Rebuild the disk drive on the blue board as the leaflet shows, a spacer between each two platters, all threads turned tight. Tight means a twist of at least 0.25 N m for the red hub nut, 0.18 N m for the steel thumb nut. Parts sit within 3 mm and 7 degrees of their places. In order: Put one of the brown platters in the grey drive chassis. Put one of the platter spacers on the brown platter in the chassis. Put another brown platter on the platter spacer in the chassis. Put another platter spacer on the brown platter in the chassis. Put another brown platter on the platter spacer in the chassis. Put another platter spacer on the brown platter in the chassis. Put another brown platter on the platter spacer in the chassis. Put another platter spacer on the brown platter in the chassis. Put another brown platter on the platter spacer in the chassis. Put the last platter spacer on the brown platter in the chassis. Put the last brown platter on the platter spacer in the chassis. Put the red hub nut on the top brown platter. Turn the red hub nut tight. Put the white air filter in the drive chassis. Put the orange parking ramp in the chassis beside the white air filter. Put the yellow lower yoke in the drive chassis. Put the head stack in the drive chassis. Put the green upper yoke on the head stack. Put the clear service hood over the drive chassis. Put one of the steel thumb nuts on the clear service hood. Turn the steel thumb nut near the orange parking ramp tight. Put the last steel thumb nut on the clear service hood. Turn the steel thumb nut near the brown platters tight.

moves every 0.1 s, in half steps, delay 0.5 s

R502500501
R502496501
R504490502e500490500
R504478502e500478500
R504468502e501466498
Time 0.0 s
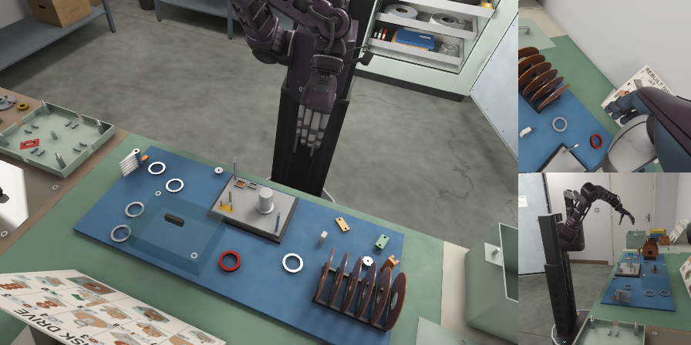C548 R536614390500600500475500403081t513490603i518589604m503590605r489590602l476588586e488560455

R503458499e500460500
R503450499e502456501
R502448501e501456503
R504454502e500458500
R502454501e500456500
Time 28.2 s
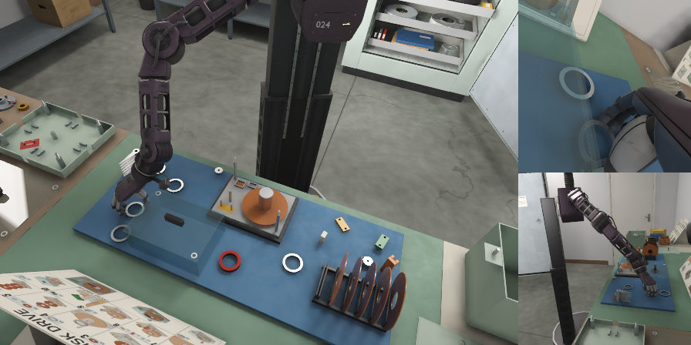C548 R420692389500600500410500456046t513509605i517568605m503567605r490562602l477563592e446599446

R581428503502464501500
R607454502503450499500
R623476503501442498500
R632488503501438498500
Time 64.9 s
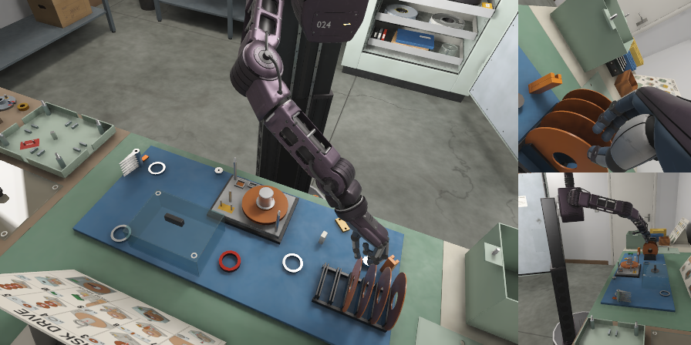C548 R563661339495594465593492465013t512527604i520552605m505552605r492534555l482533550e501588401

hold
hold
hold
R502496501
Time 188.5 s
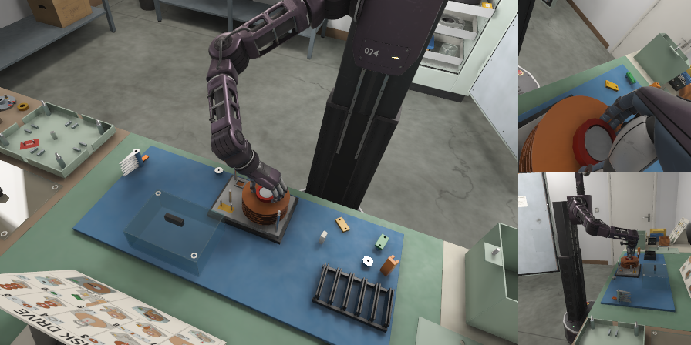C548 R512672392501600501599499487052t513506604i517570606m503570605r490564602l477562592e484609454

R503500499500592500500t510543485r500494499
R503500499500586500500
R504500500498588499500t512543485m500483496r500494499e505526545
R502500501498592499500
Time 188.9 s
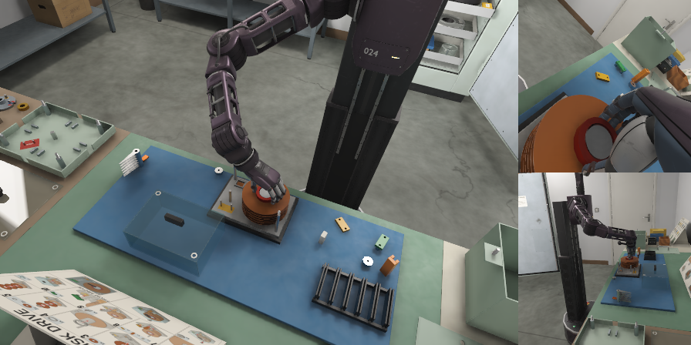C548 R511672392501600501596499471048t510510604i519570605m504571605r490566602l477568592e482608459

R502500501500598500500t515544484
R498500499500596500500
R494498499498568499500
R494498499499534502500
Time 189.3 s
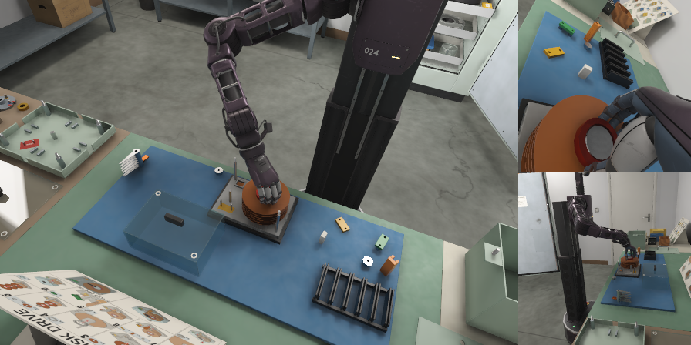C548 R512672392501600501559500420048t508510604i520570605m504571605r489564602l477565592e479606470

hold
hold
Rt511538488i496480495m498484496r501494499
Rt505517498i498492499m499493499r501498500
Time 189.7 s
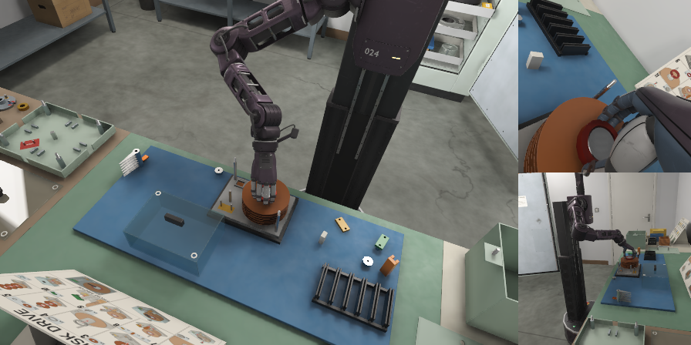C548 R513672392502600499501499400047t510510605i520568606m505571606r488565603l477565592e484616475

Rt500499500i500501500m500501500r500501500l500501500
R495498502500506500500t500497500i500503500m500503500r500503500l500503500
Rt500496499i500504500m501505500r499505500l500505500
Rt500487499i499511500m500512500r500513500l500511499
Rt501491500i498511500m499508500
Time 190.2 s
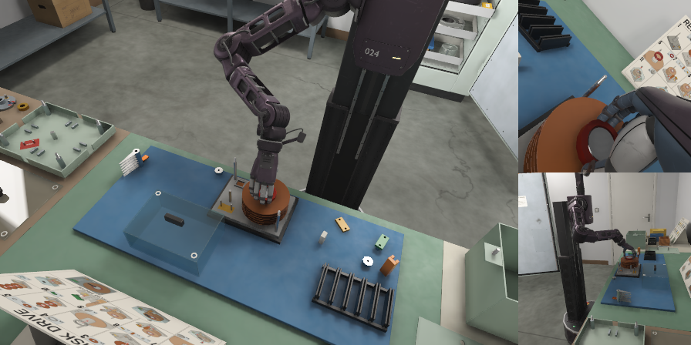C548 R513672392502600498481499402048t510510605i521568606m505571606r489565603l477565592e485618475

Rt502496500i497505499m499501499r501507499
Rt502502500i497498499m499496499l500502499
Rt501503500m499496500l500503499
R502500501500496500500i499498500l500502499
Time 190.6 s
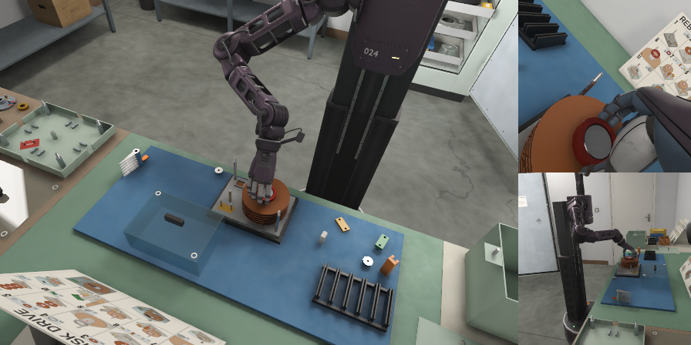C548 R511672392502600498479498402055t511506604i521572606m505574606r489568603l477567592e485618475

R502502501502468501500t500501500l500501500
R502502501502434501500
R503500499500412500500
R500498500500410500500
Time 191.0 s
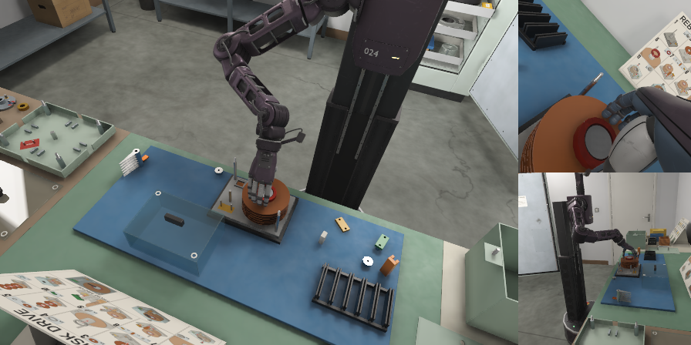C548 R512672392502600498478499402067t512499604i518579605m504579605r489578602l477577591e485619475

R498498499500412500500
R499498497501412498500l500501500
R504498497499432497500
R505498498499464497500
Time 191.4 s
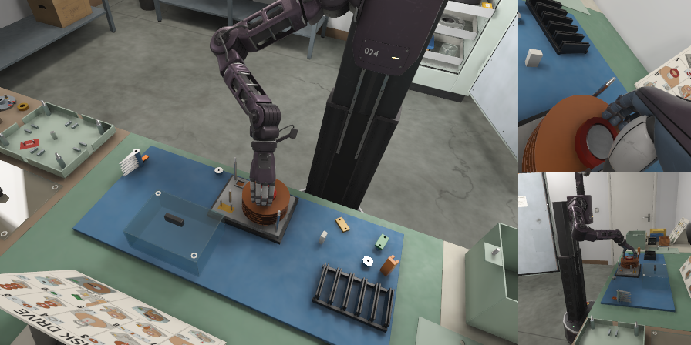C548 R512672392501600500509500400065t513500604i517578605m503577605r489578602l477579590e483615475

hold
hold
hold
Rt500507500i500494500m500495500r500494500l500495501
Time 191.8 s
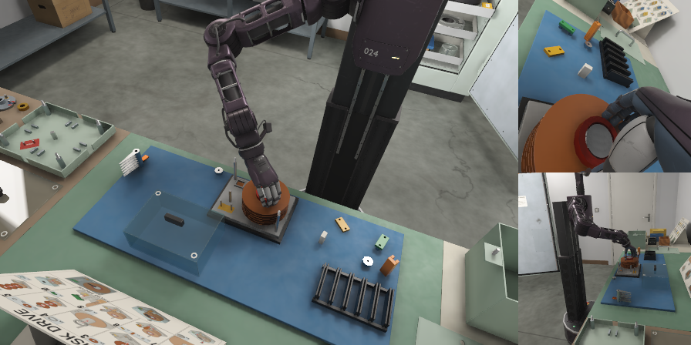C548 R511672392501600501565500424065t513501604i517578605m503577605r489578602l477579590e480607470

hold
Rt500506500i500494500m500495500r500494500l500495501
Rt500505500i500494500m500495500r500495500l500498499
Rt500501500i500494500m500495500r500495500
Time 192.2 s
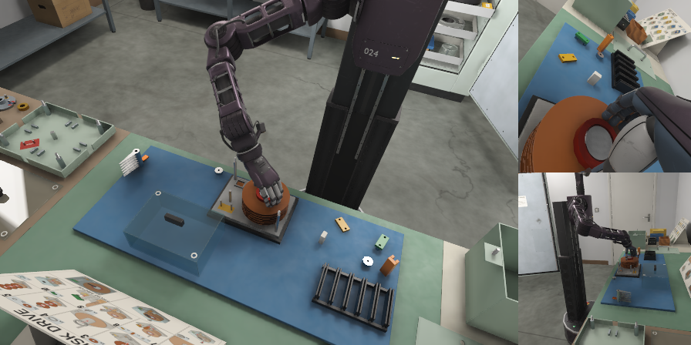C548 R512672392502600501571499430065t513501604i517578605m503577605r489578602l477578590e480607467

Ri500499500m500498500r500495500
Rt501517499i500492500m500497499l499498499
Rt502534493i500484498m500493498
Rt504545486i500477496m500488497
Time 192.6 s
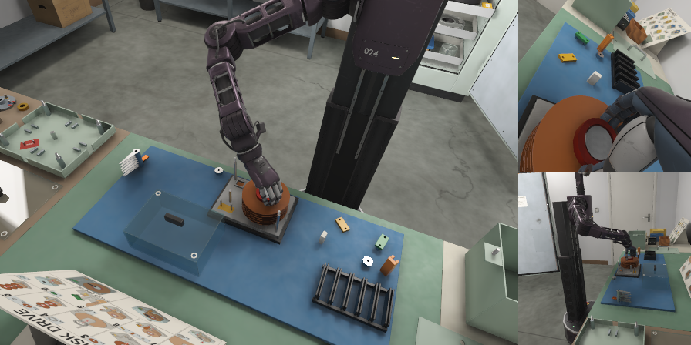C548 R512672392502600501571499430054t513506604i517572605m503573605r489572602l478571593e480607467

Rt504542486
R503498499500510500500t504542485i499474495m501485497r500497500l500498500
R504498497500528500500
R503498499500542500500
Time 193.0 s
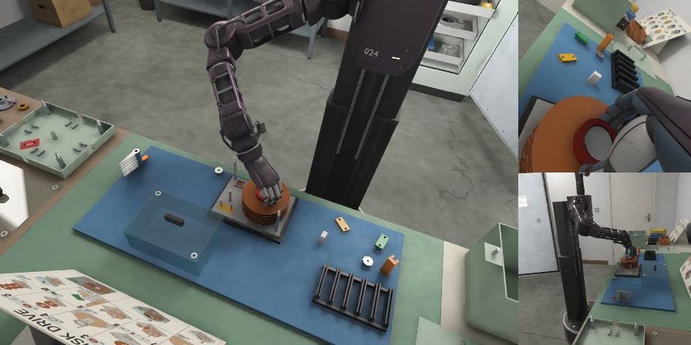C548 R512672392502600501571499430050t513508604i518571605m503571605r489567602l477569591e480607467

R503498499497546501500t506542485m500484497r501495499
R501500498499548502500
R501500498500550500500t513542485
R499500497500550500500t517542485r500494499
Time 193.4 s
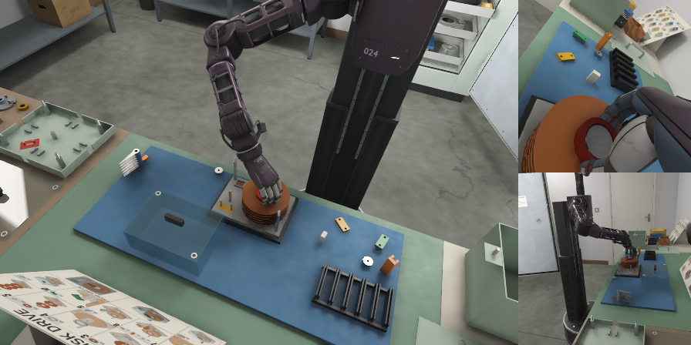C548 R511672392502600501568499427048t512510604i519571605m504571605r489565602l477567591e480607468

R497500496500552500500t521543485
R501498498500552500500t522543484i495476494
R504498502500552500500t523543484i495474494
R510498502500550500500t524541484m499487497r500501501e513524502
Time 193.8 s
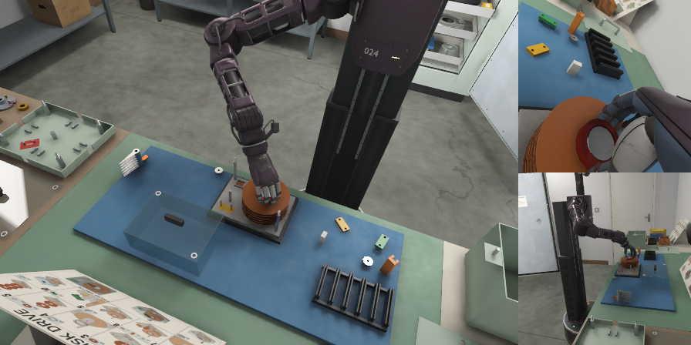C548 R512672392502600500542499409046t502511603i522568606m504571605r490566602l477566591e479607472

R514498502500550500500
R520498501500538500500i499472493m500492498r500503501
R523498498501520498500t511535486i500476495
R526496497501506498500
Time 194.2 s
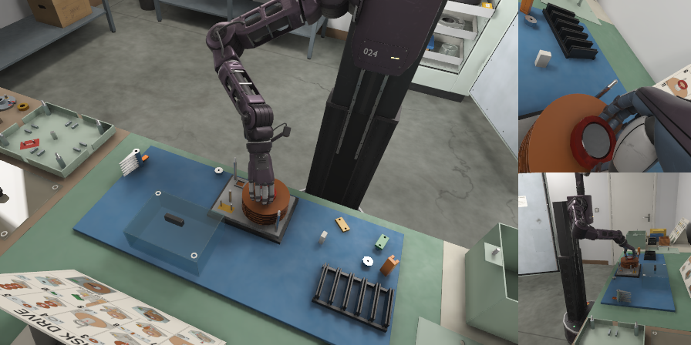C548 R510672391502600499509499400044t502513603i519570605m504568605r490560601l477566591e481611474

Rt512533487r500499500
hold
Rt508516497i500488499m501498500
Rt501499500i500500501m500499500r500501500
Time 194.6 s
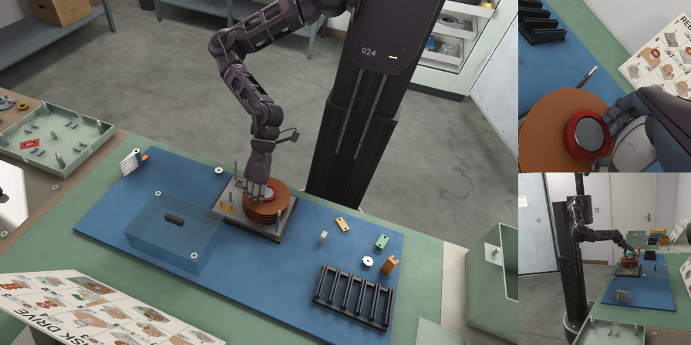C548 R508672392501600498479498402034t504519603i516569605m503561604r490562602l477566591e483615475

Rt501497500i500502500m500502500r500503500l500502500
Rt502496500i501504500m500503500r500506500l500505500
Rt508487501i501509499m501509500r500511500l500509500
Rt515481503i501513500m501516500r500514500l500511499
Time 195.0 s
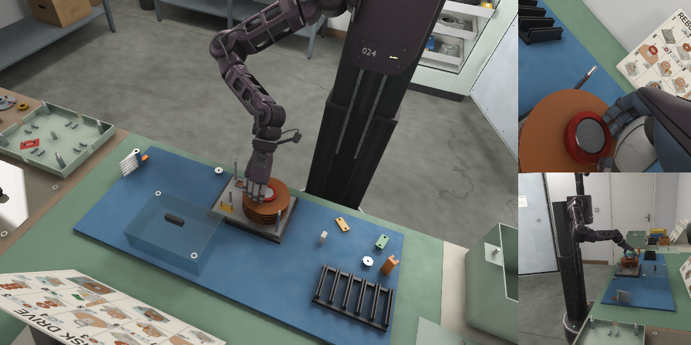C548 R509672392501600499477499403031t499521601i517569605m503562604r490562602l477566591e484616474

Rt518482502i501510499m502516499r500510500
R500502500t513491502i501501500m501508500
Rt505501501i500494500m501498500
Ri500495500m500495501
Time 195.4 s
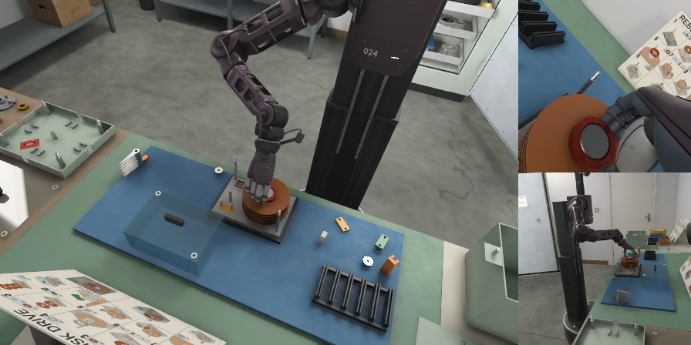C548 R511672391501600498478499402043t494514601i517572606m502568605r490566602l477569591e484616474

Rt499504500
Rm500498500
hold
R502490501
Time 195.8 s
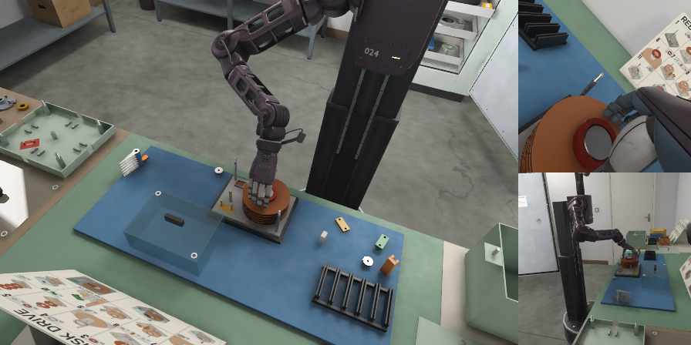C548 R512672392502600499479499402074t513496604i518582605m503583605r489578602l476579590e484616474

R502476501
R502466501
R503468499
R503476499
hold
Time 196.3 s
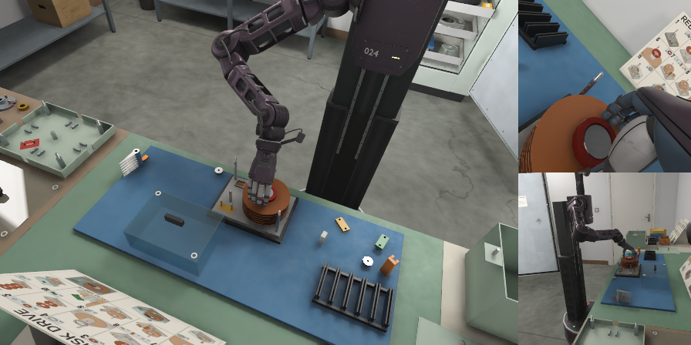C548 R512672392502600499479499402064t513501604i517578605m504578605r489578602l476579590e484616474

R502496501
hold
hold
Rm500499500
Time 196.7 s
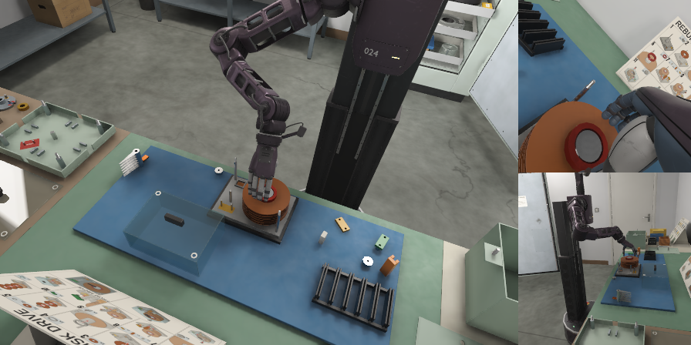C548 R512666392501600498479499402064t513501604i517578605m504578605r489578602l476579590e483614474

Rt500497500i499503500m500490499r500494499l500499500
Rt500493500i497508500m500473487r500475493l502484503
Rt500490499i496510499m501463468r501459474l505461493
Rt500492499i496507498m502471464r502464461l506455471
Rt500495499r502481462l503472460
Rr501496478l501492469
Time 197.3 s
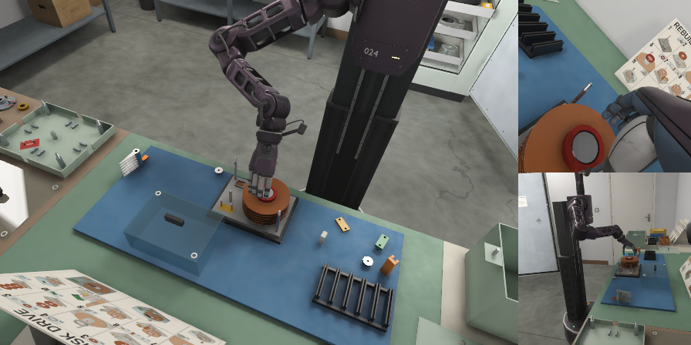C548 R512665392502600499479499402064t513501604i517578605m504577605r489578602l476579590e482614474

Rm500499494l499502486
Rr500500497l500501495
Rm500500497
Rt500502501i500501500r500500499l501500498
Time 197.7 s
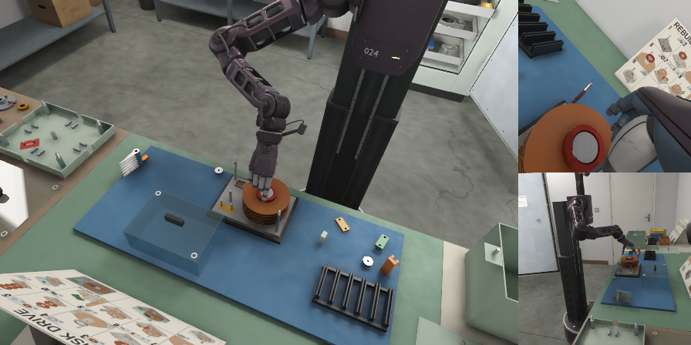C548 R512665392502600499479499402060t513492604i514588604m504540577r491538578l481540583e482614474

R516500490500488500500t500517501i500488500m500500499
R538502476501468498500t500516501
R557502465503452495500t500511501i500490500
R566502458503444493500t500504499i500490500
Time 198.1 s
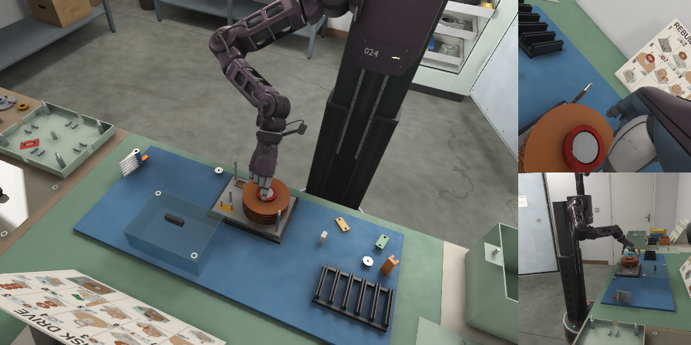C548 R512665392502600499479499402059t513489603i513585605m505537564r492534556l481533552e482614474

R569502458503442495500t500502498i500488500
R570502456503440495500t500507499i500489500
R569502458503440493500t500509500i500495500
R569504458503440493500t500511500i500494500
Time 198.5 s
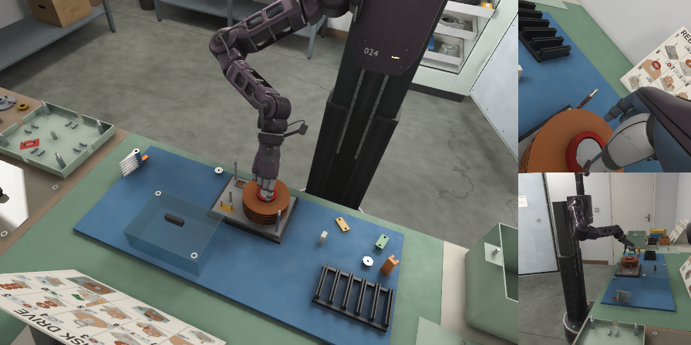C548 R514665391502600499485499401049t512496605i512578606m505537563r492534555l482533550e483614472

R569506458503440495500t500511500i500496500
R566508458503442495500t500502500i500494499
R562512463501448494500t500506499i501490498m500500498r500500498l500500498
R552518469500456496500t500502499i500497499m500500501r500501500l500499500
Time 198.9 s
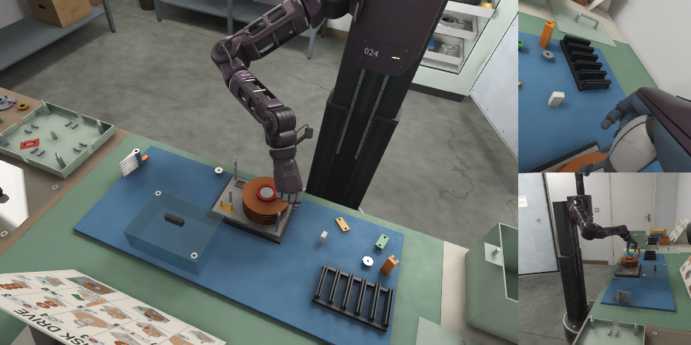C548 R529666381506600503530501404030t513507605i513563606m505537562r492534555l482533550e485614459

R535530481501470498500t501507499i501496499m500500499r500500499l500500499
R518540491500486500500t500501500i499505501m500500501r500500501l500500501
R507536499500496500500
hold
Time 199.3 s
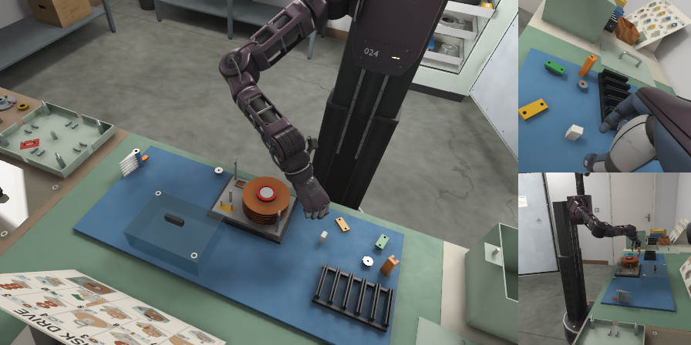C548 R542667373508599509567502425016t513518605i513558605m505536562r492534555l482533550e493614443

hold
hold
R502502501
R502518501500498500500
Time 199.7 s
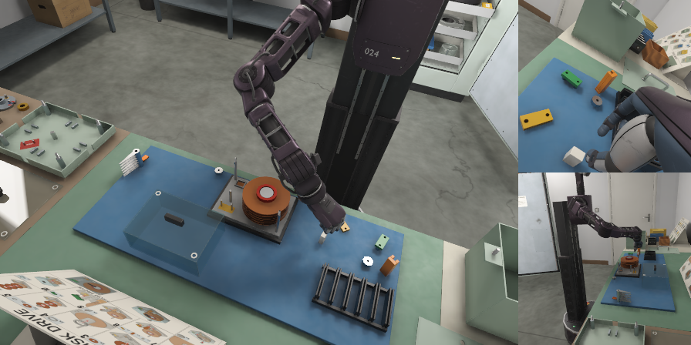C548 R550673368508599512582500442009t513523604i513553604m505536562r492534554l482533549e502618434

R502534501
R503538499
R504536500
R504532502
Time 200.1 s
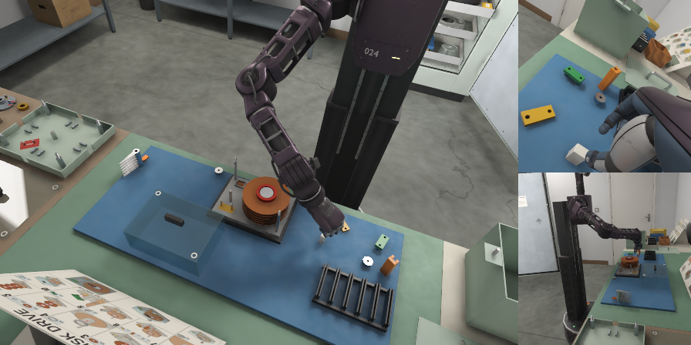C548 R550676368508599512582500442013t513522604i513557605m505536562r492534555l482533550e503619434

R504528502
R502516501
hold
R502500501
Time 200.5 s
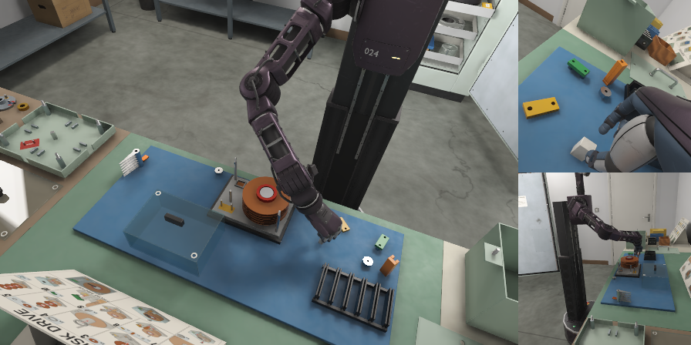C548 R550681368508599512582500443013t513522604i513557605m505536562r492534555l482533550e505621434

Re496494498
hold
hold
Rt500504500i500495500
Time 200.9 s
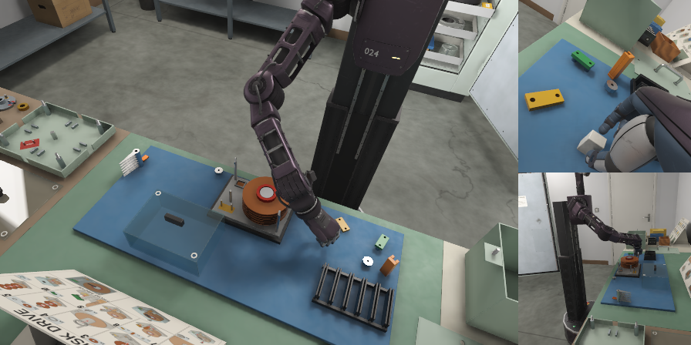C548 R550687368508599512582500443013t513522604i513557605m505536562r492534555l482533550e508624434

hold
Rt500504500i501495500
Rt500503500i501495500
Rt500503500i501495500
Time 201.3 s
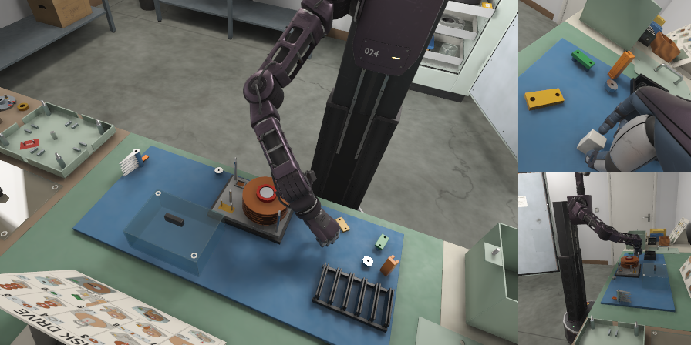C548 R550687368508599512582500443013t513522604i513557605m505536562r492534555l482533550e507623434

Rt500503500i500495500
Rt500503500i500496500
Rt500503499i500496498
Rt500507498i501492497m500500498r500500498l500500498
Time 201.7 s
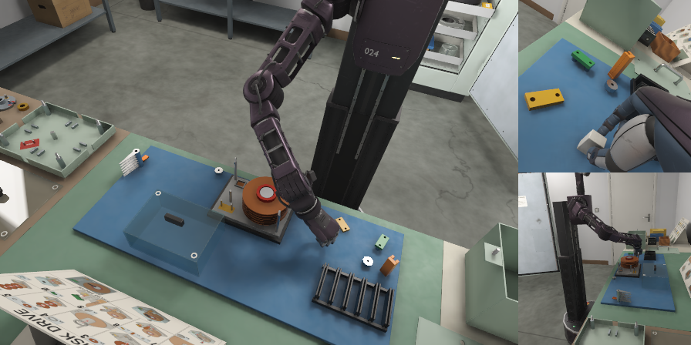C548 R550687368508599512582500443006t513525604i513552605m505536562r492534555l482533550e507623434

Rt501511496i502488495m500500497l501500498
Ri502489496r500500497
Rt501512496i502489496m500500497l501501498
Rr500500498
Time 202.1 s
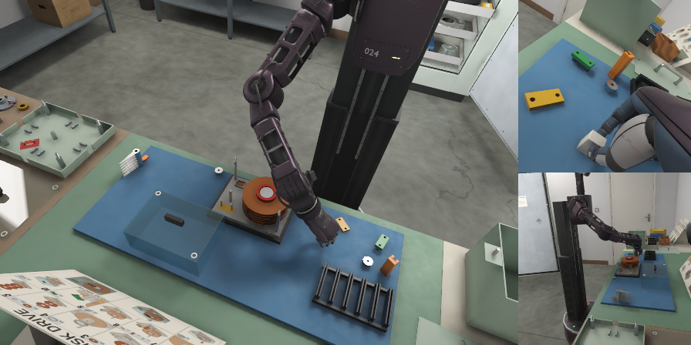C548 R550687368508599512582500443003t513527605i513549606m505536562r492534555l482533550e507623434

R502498501t501511497m500500497r500500498l500500498
Rr500500498l500500498
R502494501
R502466501m500500498r500500498l500500498
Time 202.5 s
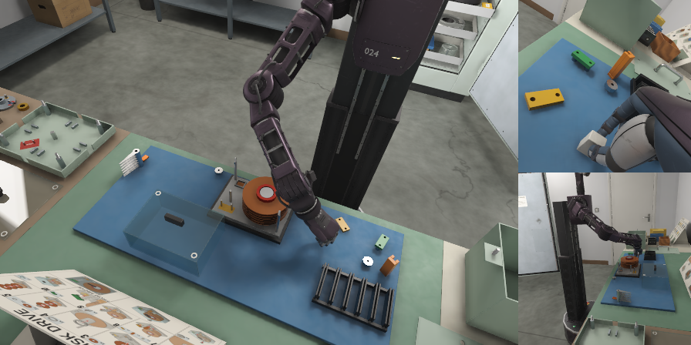C548 R550687368508599512582500443002t513528604i513548605m505537560r492534553l483533548e507623434

R501436503
R490418513500510500500
R475418526500522500500m500500498r500501499l500501499
R454428545500538500500
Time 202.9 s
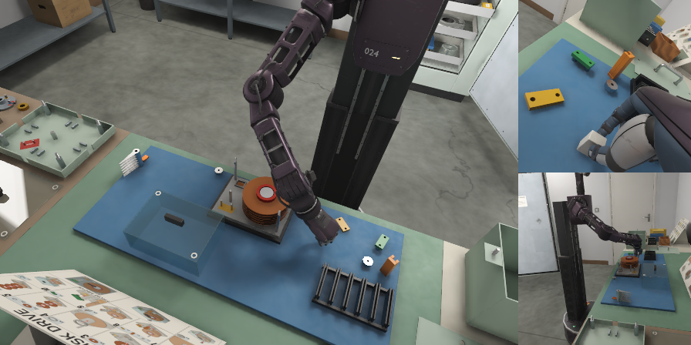C548 R550687368508599512582500443002t513528604i514548605m505537557r492534550l482533545e507623434

R439446559500550500500
R430464568500558500500
R429470570501560498500m500501499r499501499l500501499
R429474570501562498500
